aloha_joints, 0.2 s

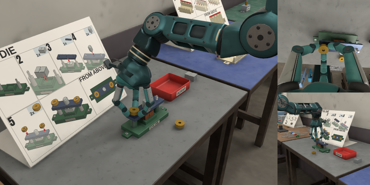R joints -17 12 76 37 -71 109, 440 176 77, 1 -1 -100, -17 -99 0, 28, tips 0 -23 153, 19 11 152, -19 11 152. Torso joints 828. Base. Camera -129 558 549, 70 -49 -52, -57 -82 0
[-0.299, 0.203, 1.320, 0.646, -1.236, 1.908, 0.19, 0.000, -0.023, 0.153, 0.019, 0.011, 0.152, -0.019, 0.011, 0.152, 0.828, 0.000, 0.000, 0.000]

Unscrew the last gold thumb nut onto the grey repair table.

[-0.276, 0.309, 1.164, 0.702, -1.490, 1.515, 0.01, 0.000, 0.007, 0.134, -0.015, -0.009, 0.124, 0.015, -0.009, 0.125, 0.828, 0.000, 0.000, 0.000]
